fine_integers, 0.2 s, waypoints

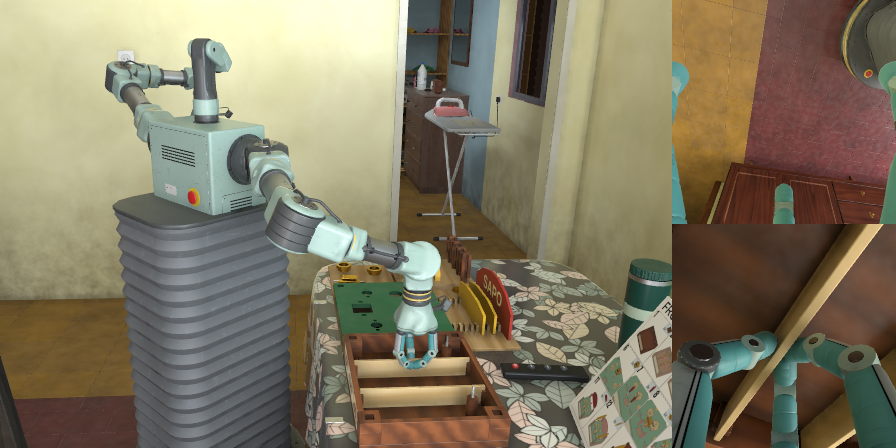R 73 -643 56, 1 1 -100, -66 -75 -2, 3, tips 0 -14 145, 6 5 143, -6 4 143. L 361 502 337, 0 0 -100, 0 -100 0, 142, tips 0 82 147, 71 -41 147, -71 -41 147. Base. Camera -886 -1298 737, 70 65 -30, 68 -73 1
7267,-64328,5581,-29217,11061,-144,343,0,-1425,14527,579,466,14261,-598,445,14277,36083,50223,33738,31399,29,-20,14210,0,8201,14657,7110,-4104,14652,-7110,-4102,14653,0,0,0

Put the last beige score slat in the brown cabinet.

7265,-64350,5672,-29213,11062,-140,733,0,-1679,14524,835,619,14258,-853,598,14273,36087,50204,33753,31401,21,1,14210,0,8202,14656,7110,-4104,14652,-7111,-4102,14652,10,11,6
